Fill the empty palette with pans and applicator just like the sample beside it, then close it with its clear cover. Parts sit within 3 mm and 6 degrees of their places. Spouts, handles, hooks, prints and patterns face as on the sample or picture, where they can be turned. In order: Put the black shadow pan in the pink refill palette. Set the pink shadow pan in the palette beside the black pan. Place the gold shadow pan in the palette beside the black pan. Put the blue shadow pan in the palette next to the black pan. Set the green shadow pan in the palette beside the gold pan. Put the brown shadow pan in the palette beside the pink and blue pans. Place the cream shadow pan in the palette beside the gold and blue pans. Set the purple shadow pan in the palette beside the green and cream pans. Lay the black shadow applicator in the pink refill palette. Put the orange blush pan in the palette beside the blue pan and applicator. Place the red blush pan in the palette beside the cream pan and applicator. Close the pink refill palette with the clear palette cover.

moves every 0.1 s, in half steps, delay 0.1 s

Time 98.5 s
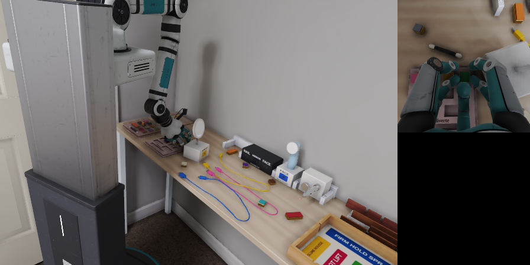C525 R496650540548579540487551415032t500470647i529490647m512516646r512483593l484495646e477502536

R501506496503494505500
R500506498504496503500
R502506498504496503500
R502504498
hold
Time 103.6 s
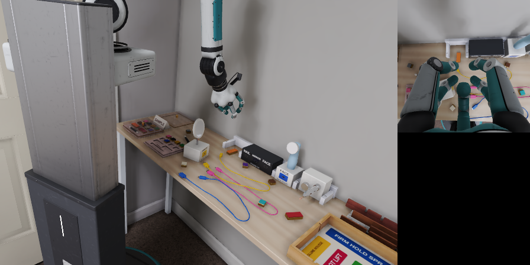C525 R546600512543581540484551415033t500470647i529490647m513518646r512483593l481494646e498450479

R562548430501520492500
R565550436501520492500
R569550441501518492500
R572552445499518494500
R573556452499516494500
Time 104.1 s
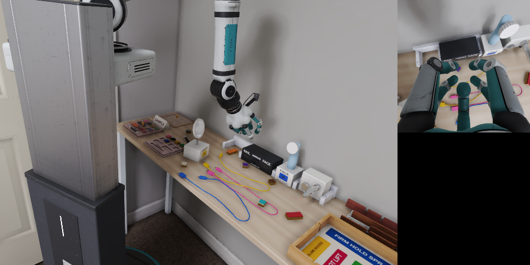C525 R564614494555577533473554420033t500470647i529490647m513518646r512483593l481494646e512466470

R570562457499516496500
R568566463499514496500
R559568470499512496500
R548570474498510498500
R533566480498508498500
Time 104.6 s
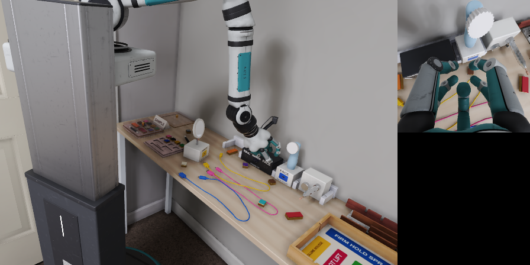C525 R584631482561575525465554424033t500470647i529490647m513518646r512483593l481494646e521485465

R520558487500506498500
R509542493
R502528498
R500514500
R498506500
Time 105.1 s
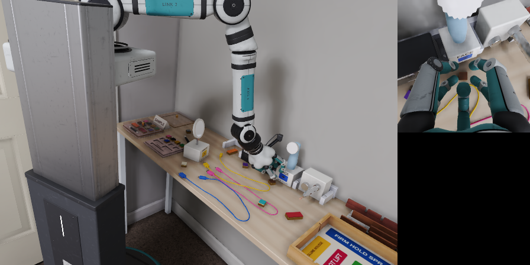C525 R590646479563574522462554425033t500470647i529490647m513518646r512483593l481494646e524500464

hold
hold
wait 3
R496498501
hold
R496496501
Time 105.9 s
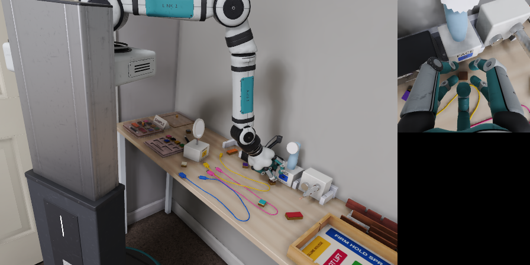C525 R590647479563574522462554425033t500470647i529490647m513518646r512483593l481494646e524501464

hold
hold
Rt500504500i496501500m502501500l496499500
hold
hold
hold
